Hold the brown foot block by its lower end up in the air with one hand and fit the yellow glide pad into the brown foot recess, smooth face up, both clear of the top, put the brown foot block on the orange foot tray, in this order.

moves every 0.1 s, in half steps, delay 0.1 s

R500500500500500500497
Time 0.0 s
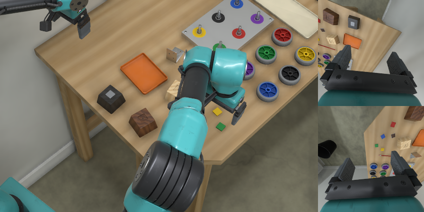C559 R543802428500600501420500560094 L437788489500600500420500560094

R499502502499502502500 L501502498500498500500
R500506504500506504497 L505508496497496501500
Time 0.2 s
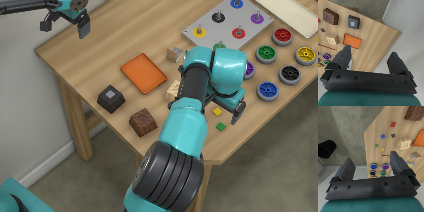C559 R543802428500600501420500560091 L437788489500600500419500559094

R502514508500512507500 L512516491493492500500
R502522513500518512497 L520522487491488499500
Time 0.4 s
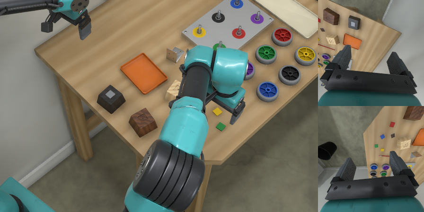C559 R543803429498600500422498563088 L438789488500600498418501558094

R500528519499524516500 L526530481488484500500
R501532522500528519497 L528536477487480502500
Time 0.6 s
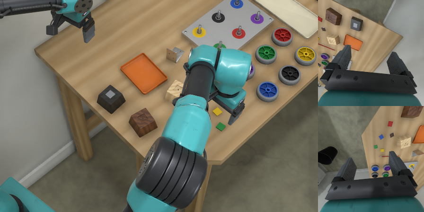C559 R543805430493600501427494569085 L440792486500600495415503553094

R501534522500530519500 L531538477486478500500
R500534523500530519497 L531538477486478500500
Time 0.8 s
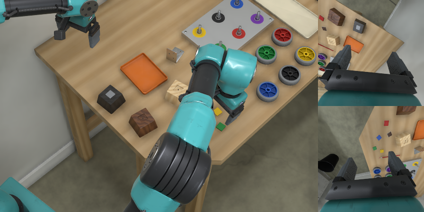C559 R543809433486599502436489576082 L443796483500599490411505546094

R501534524500530519500 L530538478486478500500
R501536524499532521497 L533540478486478500500
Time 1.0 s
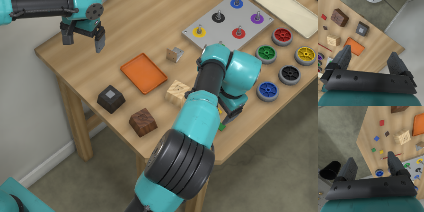C559 R543813435479598504446485583079 L447801481501599484408507538094

R501534524499532521500 L531538477487478499500
R501534524499530521497 L532538475484478499500
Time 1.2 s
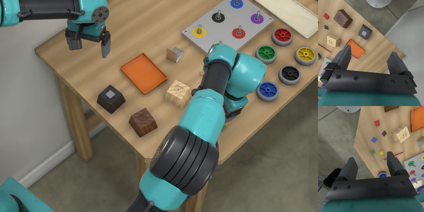C559 R543817438472596506458482589076 L450805479503598479405509529094

R501534524499530521500 L534538476484478499500
R503534525500532519497 L533538478486478500500
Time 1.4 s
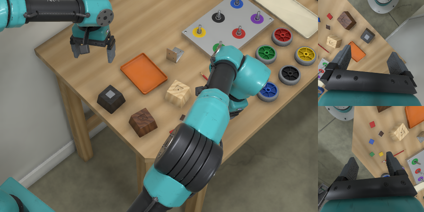C559 R543820441465593510470479593073 L454809476505596473403510521094

R501532524500532519500 L531536477486478500500
R501534524501532522497 L533538478486478500500
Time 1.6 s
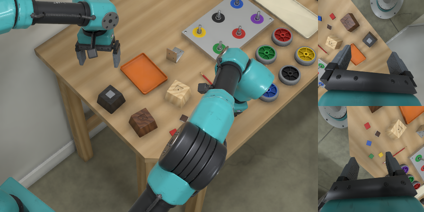C559 R543824444460591514483478596070 L457813473507595469401511512094

R501534524501530522500 L533538478487478499500
R502532527500530519497 L533538478487478499500
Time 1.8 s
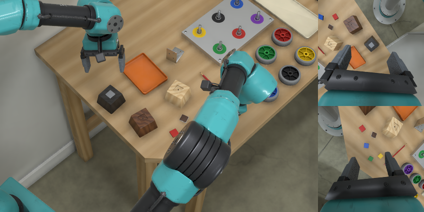C559 R543828446455587519497477597067 L461818471509593465401511503094

R503532525500530519500 L531538477486480500500
R503534525499530521497 L533538478484478499500
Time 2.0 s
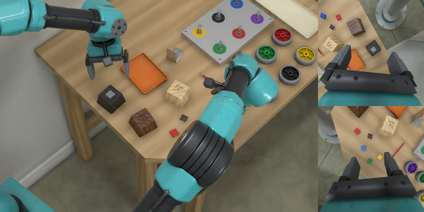C559 R544831449451584525510477597064 L465822468513591461401511494094

R503534525499532521500 L533536478484478499500
R503534525499532521497 L533536478486478500500
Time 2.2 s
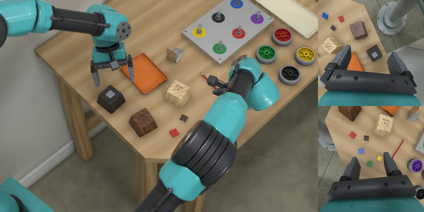C559 R544835452448580530523479595061 L468826466516588456402511485094

R504532524500530519500 L533538478486478500500
R506534525500530519497 L534538479487478499500
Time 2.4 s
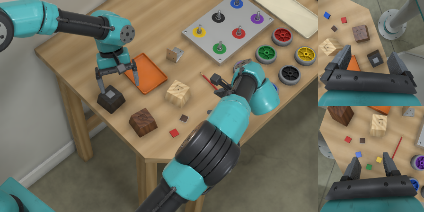C559 R544839455446576536536481592058 L472830463520586453403509476094

R505532526500532519500 L533538478487478499500
R505532526499532521497 L533536478486478500500
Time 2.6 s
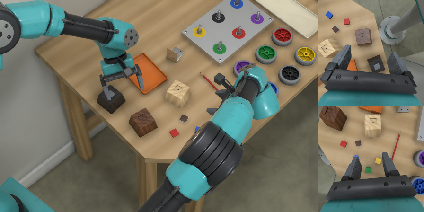C559 R545843458445572543547485587055 L476835461524584451406508468094

R506532525499530521500 L532538480486478500500
R506532525502530520500 L532536480486478500500
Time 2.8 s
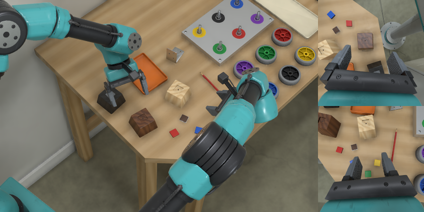C559 R546846461445568549558489580052 L479839458528581448409506460094

R503532525501528517500 L530534481486480500500
R505528519499526516500 L528530482488484500500
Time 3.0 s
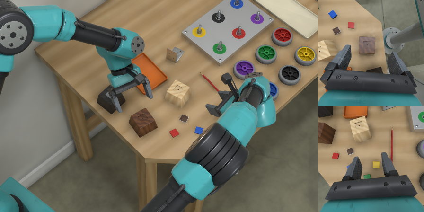C559 R546850464446563555568494573052 L483843456532578446412503452094

R504522517499520513500 L520524487491486499500
R504512509500512507500 L512516491494490499500
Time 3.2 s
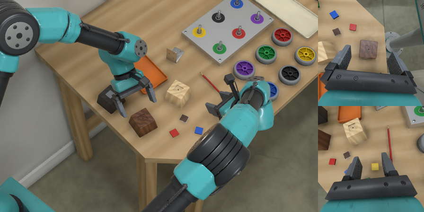C559 R547853466448560560574498567052 L486846454535576445415501447094

R501506506501508503500 L507508497
R499504502501504503500
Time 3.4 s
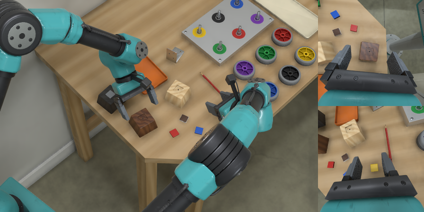C559 R547854467449559562577500564052 L487847453537575445417500444094

hold
R500500500
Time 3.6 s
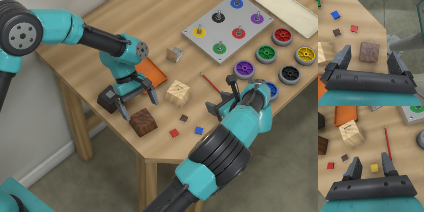C559 R547854467449559563578500563052 L487848453537575445417500444094

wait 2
R501506498500500500489 L500510500500500500492
R503514499500500500483 L499522502500500500488
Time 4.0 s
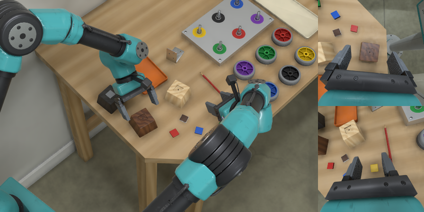C559 R547854467449559563578500563052 L487847454537575445417500444094

R506524499 L498536503
R507530497500500500493 L498546503
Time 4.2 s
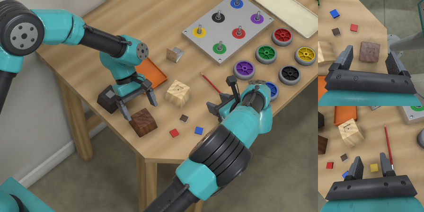C559 R547856467449559563578500563040 L487850454537575445417500444082

R504528498 L500548500
R501522498 L500544500
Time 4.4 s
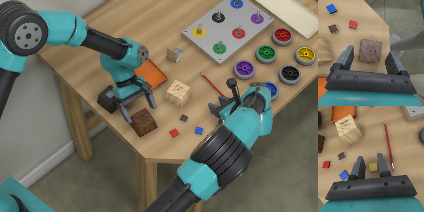C559 R548859466449559563578500563033 L487855454537575445417500444082

R500516500 L500532500
R500510500 L500522500500500500497
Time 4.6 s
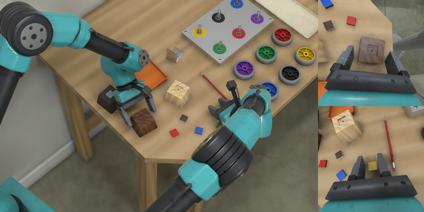C559 R548861466449559563578500563033 L487860454537574445417500444082

L500510500500500500497
hold
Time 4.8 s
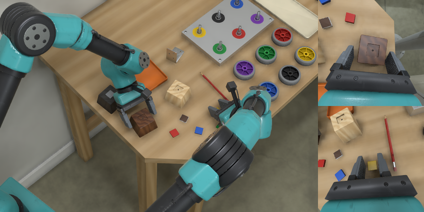C559 R548862466449559563578500563033 L487862454537574445417500444082

L500500500
hold
hold
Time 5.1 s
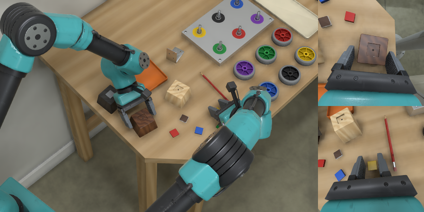C559 R548862466449558563578500563033 L487863454537574445417500444079

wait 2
R500502500 L500500500500500500460
R500498500 L500500500500500500460
L500500500500500500460
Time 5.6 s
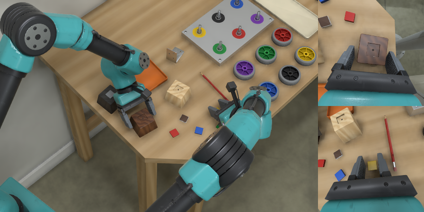C559 R548862466449558563578500563033 L487863454537574445417500444075

L500500500500500500490
L500500500500500500490
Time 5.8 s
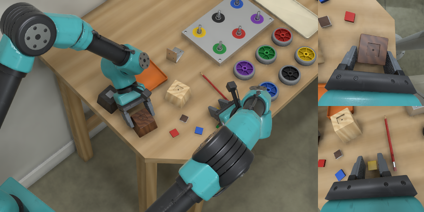C559 R548862466449559563578500563033 L487863454537574445417500444068

R499498502500500500467 L500500500500500500490
hold
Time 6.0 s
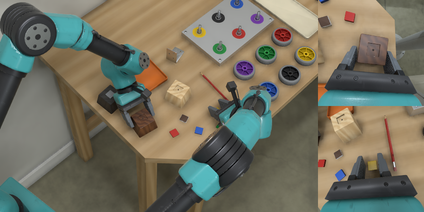C559 R548862466449559563578500563033 L487863454537574445417500444068

hold
hold
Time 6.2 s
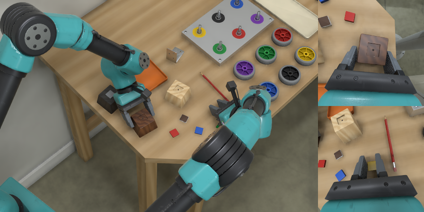C559 R548862466449559563578500563024 L487863454537574445417500444068

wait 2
R500490500 L500492500
R495480497 L500482500
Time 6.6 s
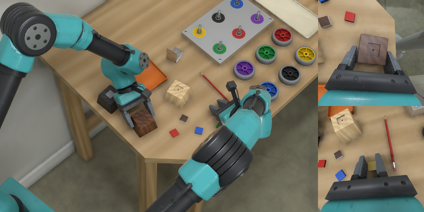C559 R548862466449559563578500563024 L487863454537574445417500444068

R480466490498500499500 L500466500
R462454481496500500500 L502454501500498500500
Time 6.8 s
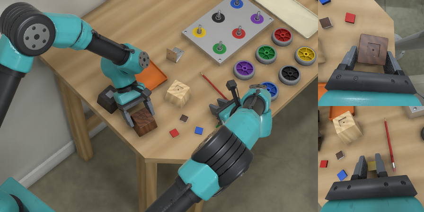C559 R547859466449559563578500563024 L487861454537574445417500444068

R440446472493500500500 L506450501
R422446466492500502500 L515452502500496500500
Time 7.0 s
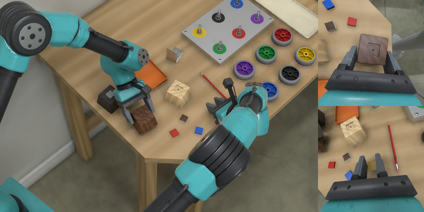C559 R543854464449560562578501563024 L487856454538575445417500444068

R415444462490500501500 L526456504500494500500
R415446459490500501500 L530462505500492500500
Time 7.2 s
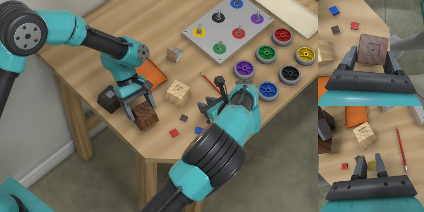C559 R535849461449561561578503563024 L488851454538575446418500443068

R414446461490500501500 L524474503500494500500
R415446462490500501500 L517482503500496500500
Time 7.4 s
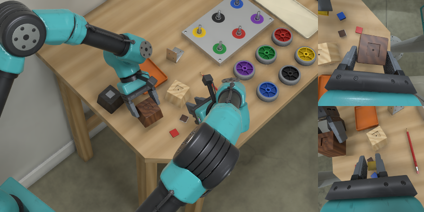C559 R526843456449563558578506562024 L492846455539575447420500440068

R416448464492500502500 L508492503
R419454471492500502500
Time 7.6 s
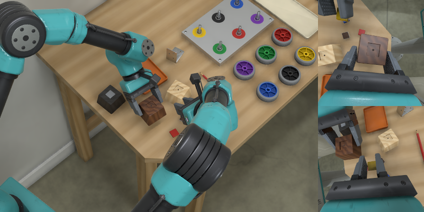C559 R516837452449565556578508562024 L494844455540575447421500439068

R428466491492500502500 L500500500
R440482510
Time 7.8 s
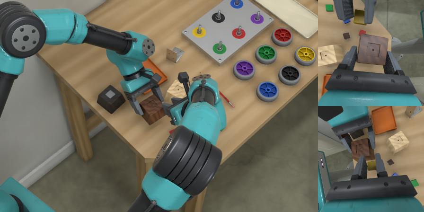C559 R507831449449566554579510561024 L494844455540575447421500439068

R455498524
R468506529
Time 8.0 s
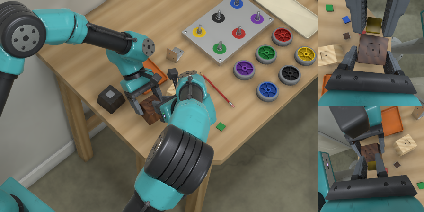C559 R500829450449567553578512561024 L494844455540575447421500439068

R481506523
R489504514
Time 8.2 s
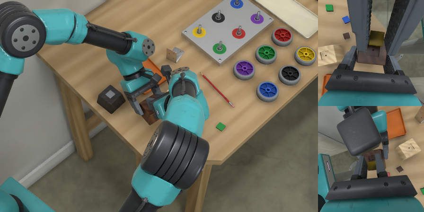C559 R497830453449567553578512561024 L494844455540575447421500439068

R496502507
hold
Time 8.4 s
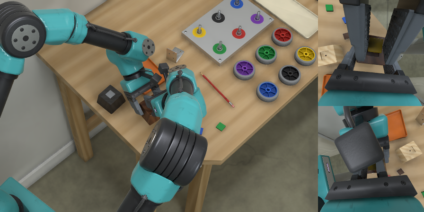C559 R495830455449567553578512561024 L494844455540575447421500439068

hold
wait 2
R496506502
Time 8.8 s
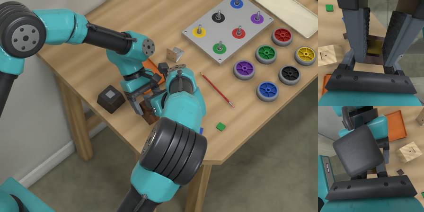C559 R495830455448567553578512561024 L494844455540575447421500439068

R495510504500502500500
R498510503
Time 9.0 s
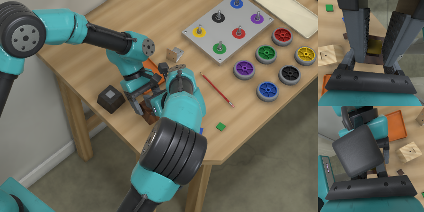C559 R495831455449567553578512561024 L494844455540575447421500439068

R499506502
R501504503
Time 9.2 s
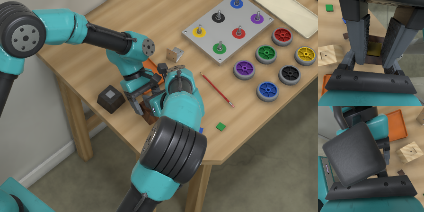C559 R495832455449567554579512560024 L494844455540575447421500439068

R500502504502500501500
R501502503509500501500
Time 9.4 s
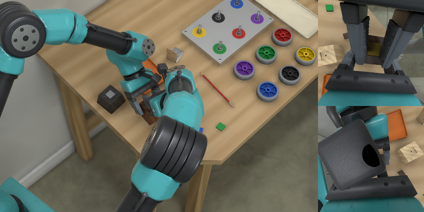C559 R495832456449567554579512560024 L494844455540575447421500439068

R500502500518500497500
R499500497521500497500
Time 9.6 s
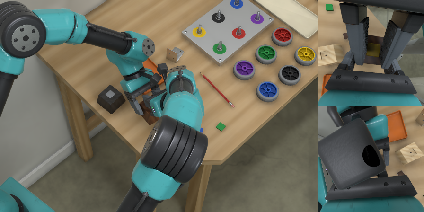C559 R494832456449566555579511561024 L494844455540575447421500439068

R501500498520500498510
R501500498513500498509
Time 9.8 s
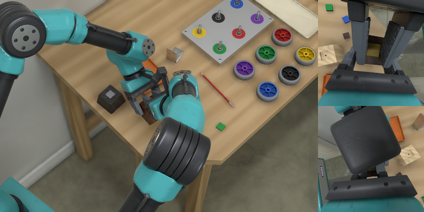C559 R494832456450562561579504561024 L494844455540575447421500439068

hold
hold
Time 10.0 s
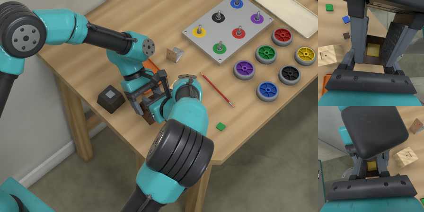C559 R495832456450559564579500561033 L494844455540575447421500439068

hold
hold
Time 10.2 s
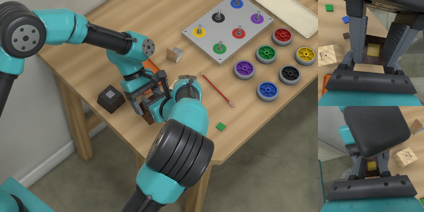C559 R494832455450558564579500561033 L494844455540575447421500439068

R503494495
R510486487500500500503 L501500503
R524478468 L496500510
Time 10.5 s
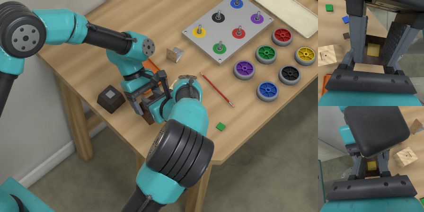C559 R495832455450559564579500561033 L494844455540575447421500439068

R541472450500500500515 L492502521
R551466437 L487506539500498500500
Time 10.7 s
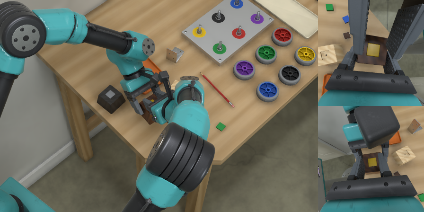C559 R497830452450558564579500561036 L494844456540575447421500439068

R555466430499500502515 L485510562
R555464430 L486516576
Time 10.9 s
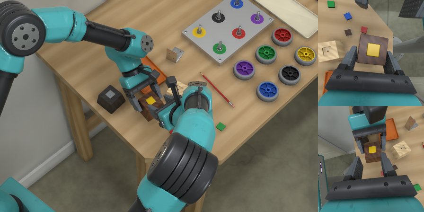C559 R503826445450558564579500561048 L492845460541575448421500438068

R554466432 L488518584
R546472444 L487520589500498500500
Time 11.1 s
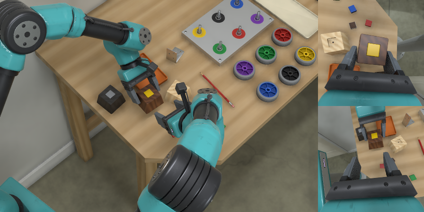C559 R509822437450558564579501561060 L491847468541575448421500438068

R534480460 L489520590
R516492482 L490520588
